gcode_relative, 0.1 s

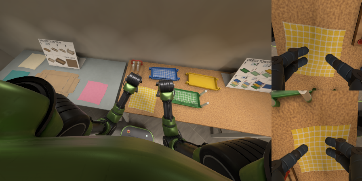R 468 -98 163, 0 0 -100, -100 2 0, 33, tips 0 -26 145, 12 25 147, -12 25 146. L 468 94 162, 0 0 -100, 100 1 0, 33, tips 0 26 145, 12 -24 147, -12 -25 147. Base. Camera 95 14 846, 45 10 -89, 22 -97 0

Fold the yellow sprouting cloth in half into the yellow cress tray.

T1 G91 G1 X-0.7 Y1.3 Z-4.3 A0.0 B0.0 C0.0 S33.6
T2 G91 G1 X-0.1 Y0.8 Z-4.1 A0.0 B0.0 C0.0 S33.4
